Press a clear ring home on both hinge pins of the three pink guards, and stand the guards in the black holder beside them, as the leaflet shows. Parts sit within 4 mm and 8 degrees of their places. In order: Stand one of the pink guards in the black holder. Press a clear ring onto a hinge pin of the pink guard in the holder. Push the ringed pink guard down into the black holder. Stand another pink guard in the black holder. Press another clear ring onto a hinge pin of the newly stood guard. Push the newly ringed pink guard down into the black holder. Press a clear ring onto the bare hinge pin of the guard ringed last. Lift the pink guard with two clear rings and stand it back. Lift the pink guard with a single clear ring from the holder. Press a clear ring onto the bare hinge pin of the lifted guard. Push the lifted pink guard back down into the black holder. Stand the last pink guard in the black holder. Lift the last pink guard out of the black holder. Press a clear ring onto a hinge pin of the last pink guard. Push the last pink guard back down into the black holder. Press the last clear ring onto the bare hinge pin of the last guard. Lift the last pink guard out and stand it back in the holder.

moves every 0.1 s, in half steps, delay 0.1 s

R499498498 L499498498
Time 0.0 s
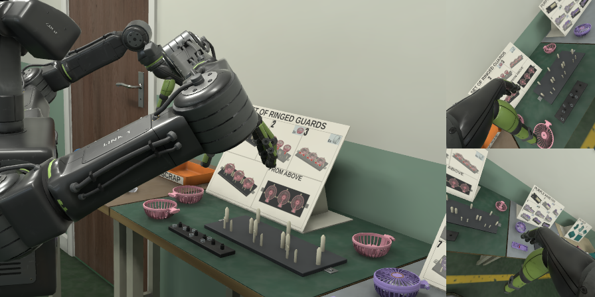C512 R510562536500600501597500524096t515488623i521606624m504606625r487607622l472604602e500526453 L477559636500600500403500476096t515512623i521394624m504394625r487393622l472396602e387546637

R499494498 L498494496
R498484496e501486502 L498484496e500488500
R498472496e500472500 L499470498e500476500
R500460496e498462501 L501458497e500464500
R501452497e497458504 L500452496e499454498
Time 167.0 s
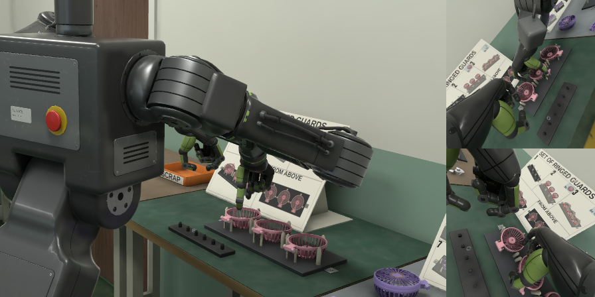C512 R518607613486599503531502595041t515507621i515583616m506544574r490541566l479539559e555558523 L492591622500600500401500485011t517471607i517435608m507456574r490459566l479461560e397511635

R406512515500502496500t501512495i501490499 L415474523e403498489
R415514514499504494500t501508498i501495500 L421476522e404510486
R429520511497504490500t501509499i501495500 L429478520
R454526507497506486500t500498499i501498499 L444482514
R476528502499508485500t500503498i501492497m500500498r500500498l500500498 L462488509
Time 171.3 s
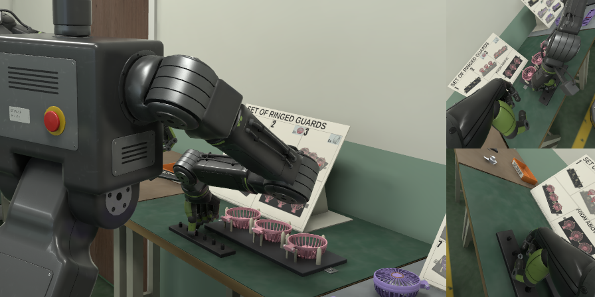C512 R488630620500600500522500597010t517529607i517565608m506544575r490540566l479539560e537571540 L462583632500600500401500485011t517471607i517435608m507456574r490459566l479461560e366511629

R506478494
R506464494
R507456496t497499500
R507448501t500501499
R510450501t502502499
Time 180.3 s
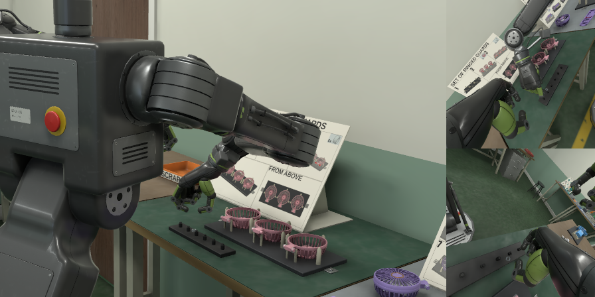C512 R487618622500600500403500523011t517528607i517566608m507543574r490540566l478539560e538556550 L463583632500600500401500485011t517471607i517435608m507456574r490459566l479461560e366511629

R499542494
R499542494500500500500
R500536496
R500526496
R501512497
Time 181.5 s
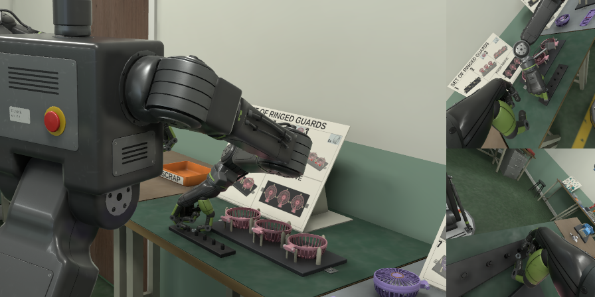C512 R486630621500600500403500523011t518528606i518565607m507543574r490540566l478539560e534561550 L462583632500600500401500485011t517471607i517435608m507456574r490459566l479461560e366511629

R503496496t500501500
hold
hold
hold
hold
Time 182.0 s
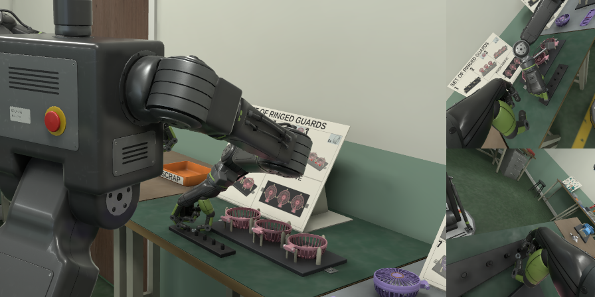C512 R486630621500600500403500523010t518529606i518565608m507543574r490540566l478539560e534561550 L463583632500600500401500485011t517471607i517435608m507456574r490459566l479461560e366511629

R503498496499500498500
R503496496i499499500
hold
Rt500499500
hold
hold
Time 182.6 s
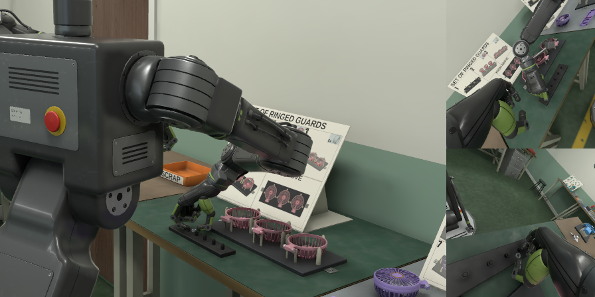C512 R487630621501600499403501523010t518529606i517566608m507543574r490540566l478539560e534561550 L462583632500600500401500485011t517471607i517435608m507456574r490459566l479461560e366511629

R501488497
R501476497
R502464499
R501454497
R499446498
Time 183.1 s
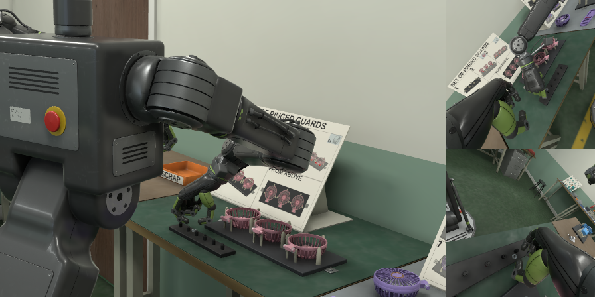C512 R487625621501600499403501523011t517528606i517565608m507543574r490540566l478539560e536559550 L463583632500600500401500485011t517471607i517435608m507456574r490459566l479461560e366511629

R499448498
R499474498
R499500498501500502500
R498508496
hold
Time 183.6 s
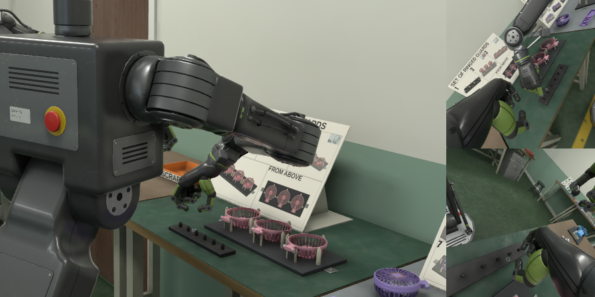C512 R487618621500600500403500523011t517528606i517565608m507543574r490540566l478539560e538556550 L462583632500600500401500485011t517471607i517435608m507456574r490459566l479461560e366511629

hold
R501496497500516500500e511492492
R503494496500534500500
R504492495500548500500
R504492495500556500500
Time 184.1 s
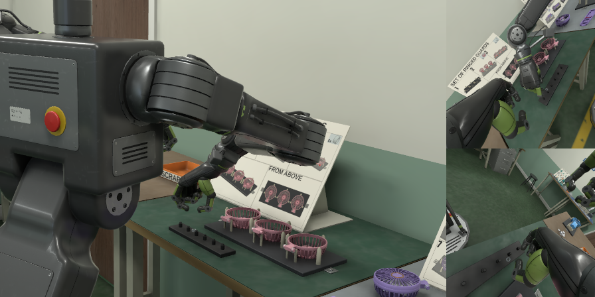C512 R487618621500600500408500539011t517528606i517565608m507543574r490540566l478539560e541555548 L462583632500600500401500485011t517471607i517435608m507456574r490459566l479461560e366511629

R503490494502562499500
R502490495502564499500
R502490495500564500500
R503490496500566500500
R504488495500566500500
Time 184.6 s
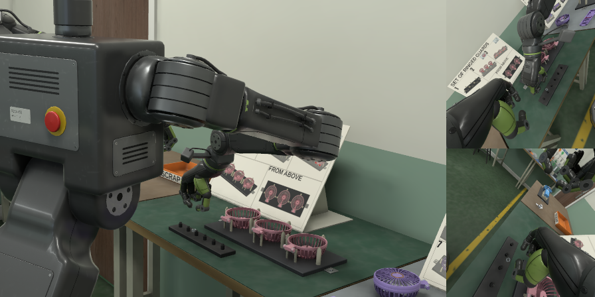C512 R488616620500600500444501583011t517528606i517565608m507543574r490540566l478539560e547551542 L463583632500600500401500485011t517471607i517435608m507456574r490459566l479461560e366511629

R503490496500564500500
R504496498502560499500
R504502498502554499500
R501514497502544499500e481526506
R501524497500532500500
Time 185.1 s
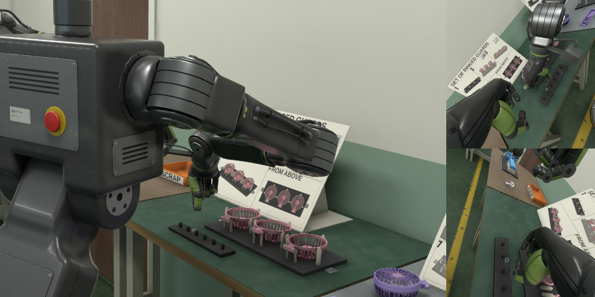C512 R489615620500600500495500600011t517528606i517565608m507543574r490540566l478539560e545558541 L462583632500600500401500485011t517471607i517435608m507456574r490459566l479461560e366511629

R501518497500516500500
hold
hold
hold
R501496497500484500500
R500496500500466500500
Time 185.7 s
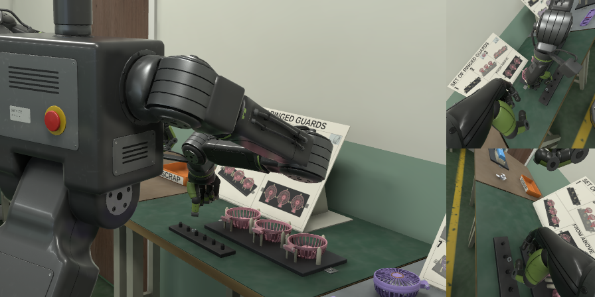C512 R488618620500600500505500600011t517528606i517565608m507543574r490540566l478539560e543561541 L463583632500600500401500485011t517471607i517435608m507456574r490459566l479461560e366510629

R500494500500452500500
R500494500500444500500
R500492500500440500500
R500492500499436503500
R498492501499434503500
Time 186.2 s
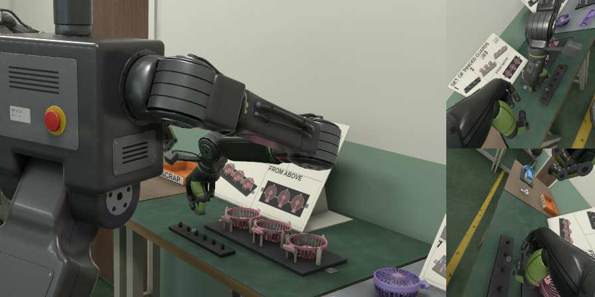C512 R488618620501600500462501592011t517528606i517565608m507543574r490540566l478539560e547554541 L463583632500600500401500485011t517471607i517435608m507456574r490459566l479461560e366510629

R499492503500436500500
R499490503500436500500
R498492501501436502500
R497496499501438502500
R499504498501444502500
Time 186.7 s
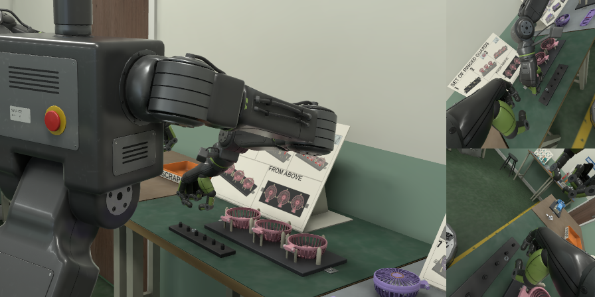C512 R488616622501600500417501555011t517528606i517565608m507543574r490540566l478539560e545550546 L462583632500600500401500485011t517471607i517435608m507456574r490459566l479461560e366510629

R499516498501456502500
R499524498500468500500
R501518497500484500500
R501504497
R501498497500500500500
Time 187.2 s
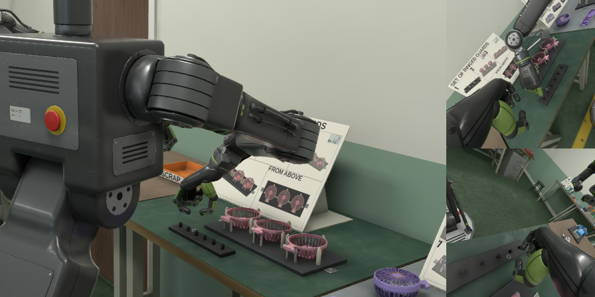C512 R488620622500600500403500523011t517528606i517565608m507543574r490540566l478539560e538555551 L462583632500600500401500485011t517471607i517435608m507456574r490459566l479461560e366510629

hold
R501498497
R501498497500502500500
R502496495500516500500
R502496495502532499500e524488482
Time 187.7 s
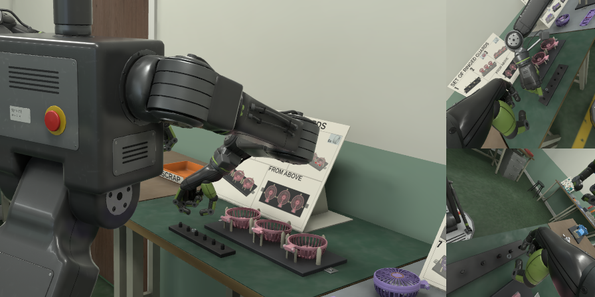C512 R488620622500600500403500524011t517528606i517565608m507543574r490540566l478539560e538555551 L462583632500600500401500485011t517471607i517435608m507456574r490459566l479461560e366510629

R502494492501550497500
R502492492499562498500
R502492492500566500500
R502492492503564501500e522496477
R500492491503566501500e512530468
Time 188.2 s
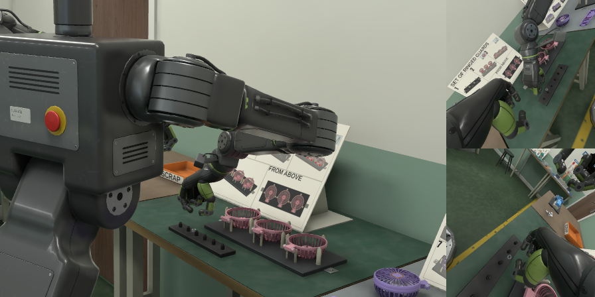C512 R489619621501600500427501568011t517528606i517565608m507543574r490540566l478539560e546550545 L463583632500600500401500485011t517471607i517435608m507456574r490459566l479461560e366511629

R501492493500568500500e501544472
R503492494500570500500
R503492494502570499500
R503492494502570499500
R502492495502568499500
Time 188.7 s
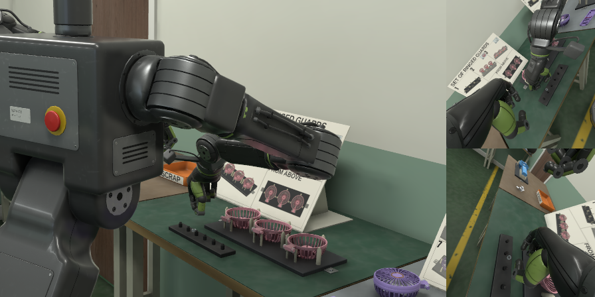C512 R489618619500600500475500597011t517528606i517565608m507543574r490540566l478539560e546559538 L463583632500600500401500485011t517471607i517435608m507456574r490459566l479461560e366511629

R502492495502566499500
R502494495501562497500e468522522
R502494495499548498500
R502496495499534498500
R502498495500520500500
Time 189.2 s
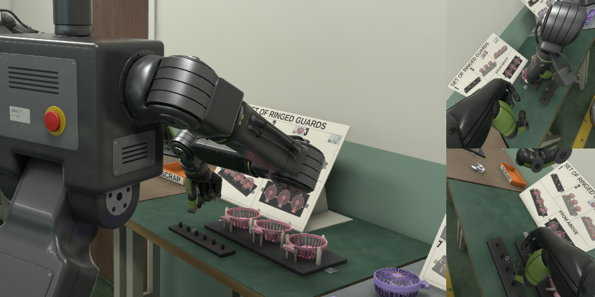C512 R489616618500600501534499594011t517528606i517565608m507543574r490540566l478539560e539566542 L462583632500600500401500485011t517471607i517435608m507456574r490459566l479461560e366511629

R500498496
hold
hold
R497518499
R495538503
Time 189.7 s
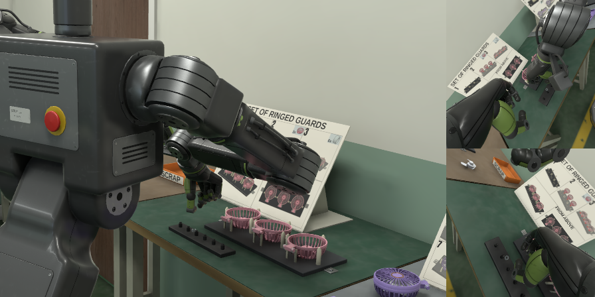C512 R489616618500600501539499592011t517528606i517565608m507543574r490540566l478539560e537567542 L463583632500600500401500485011t517471607i517435608m507456574r490459566l479461560e366511629

R495546503
R495542503498500501500
R497536499
R498528496
R500514496
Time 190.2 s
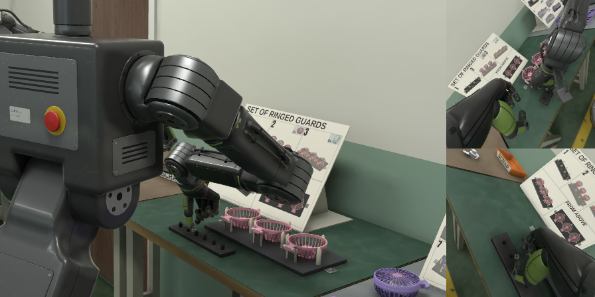C512 R488628619500600499539501592011t517528606i517565608m507543574r490540566l478539560e534572542 L462583632500600500401500485011t517471607i517435608m507456574r490459566l479461560e366511629

R501502497
hold
hold
R501500497502500499500
R501502497
R501504497e501498502
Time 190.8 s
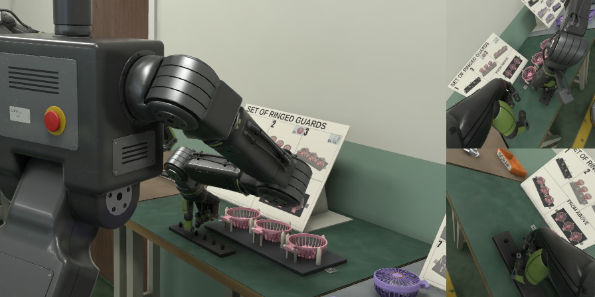C512 R488629619500600500539500592011t517528606i517565608m507543574r490540566l478539560e533573541 L462583632500600500401500485011t517471607i517435608m507456574r490459566l479461560e366511629

R502506499e501498502
R502504499
R499504498
R501504497
R501498497
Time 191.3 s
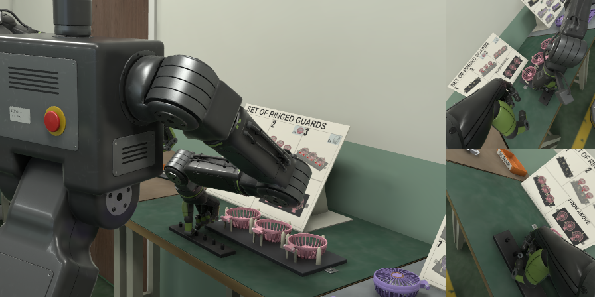C512 R488631619500600500539500592011t517529606i517565608m507543574r490540566l478539560e533573541 L463583632500600500401500485011t517471607i517435608m507456574r490459566l479461560e366511629

hold
Rt500500501
hold
hold
R501498497
hold
R501496497
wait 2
R499496498t500501500i500498500
Rt500505500i501495500
Ri500497500
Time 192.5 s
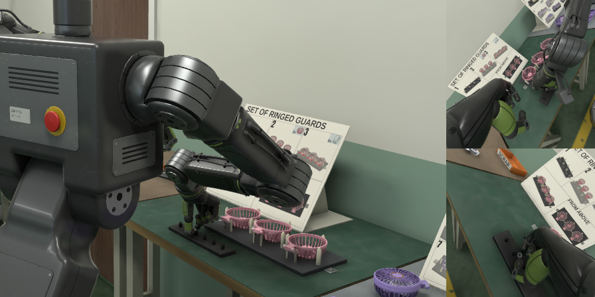C512 R488630619501600500539500592010t517529607i517565608m507543574r490540566l478539560e533573541 L463583632500600500401500485011t517471607i517435608m507456574r490459566l479461560e366511629

Ri500500499
Rt500502500
hold
Rt500497499i500498499
Rt501499499i501496499m500500499r500501499l500500499
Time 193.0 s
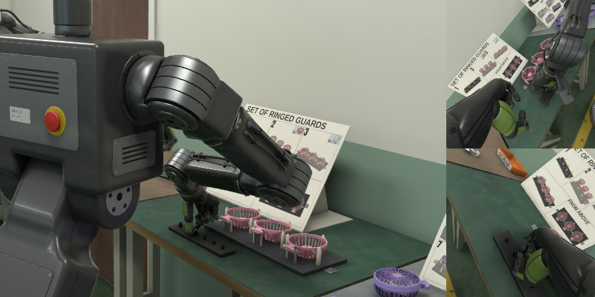C512 R488630619500600500539500592005t517534607i518564608m507543574r490540566l478539560e533573541 L462583632500600500401500485011t517471607i517435608m507456574r490459566l479461560e366511629

Rt500502500i500495500m499500500r500501500l501500500
Ri500496500
Ri501496501m500500501r500500501
Rt500502500i501495500
Rt500502500
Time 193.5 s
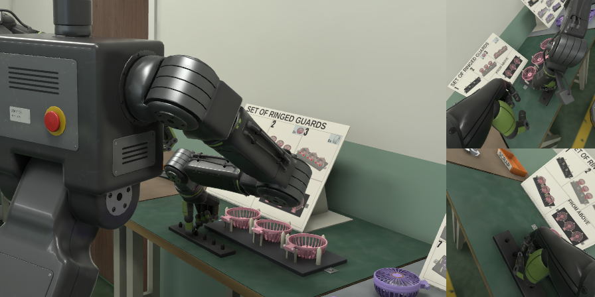C512 R488630619500600500539500592000t517535607i519559608m506543574r490540566l479539560e533573541 L463583632500600500401500485011t517471607i517435608m507456574r490459566l479461560e366511629

Rt500498499i500499499
Rt501500498i500498498m500500499r500500499l500500499
Rt501502498i500497498m500500497r500500497l500500497
hold
Ri500497499m500500497r500500497
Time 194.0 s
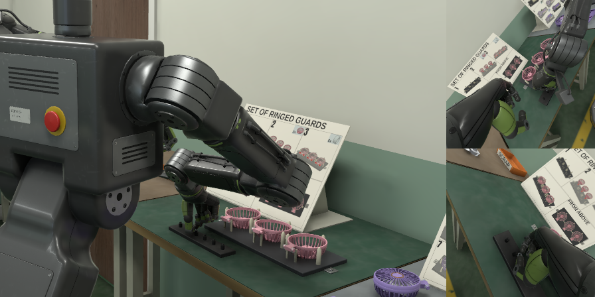C512 R488630619500600500539500592000t518535605i519556607m506543572r490540564l479539558e533573541 L462583632500600500401500485011t517471607i517435608m507456574r490459566l479461560e366511629

Rt500503499i501496499m500500497r500500497l500500497
Rm500500497
Rt500504499i501496498m500500497r500501497l500501498
Rt500505498i501495497m500500497l501501498
Ri501494497m500500497r500501497 Lt500501501i500498503m499500501
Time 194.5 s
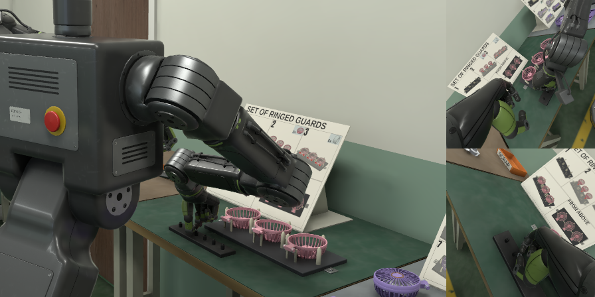C512 R488630619500600500539500592000t518535606i519556608m507543568r490541560l479540555e533573541 L462583632500600500401500485011t517471607i517435608m507456574r490459566l479461560e366511629

Rm500500497l500501498 Lt501508510i498490512m499499513
Lt501521517i499476517m498489534
Rm500501498r499501498l500501498 Lt500534515i503467513m499459547
Lt500530508i506472505m499445537
Lt498520501i506487500m501454517
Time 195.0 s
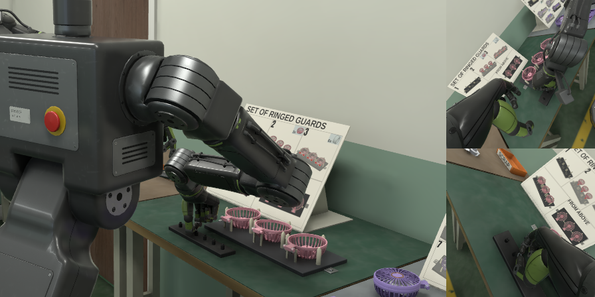C512 R488630619500600500539500592000t518535606i519556608m507544564r490542557l478541552e533573541 L462583632500600500401500485063t518497624i518404626m504435617r490459566l479461560e366511629

Rm500501499r500501499 Lt497509499i505495499m502472503
Lt498504499m502487500
Lt499502499
Li500498499
R501494497
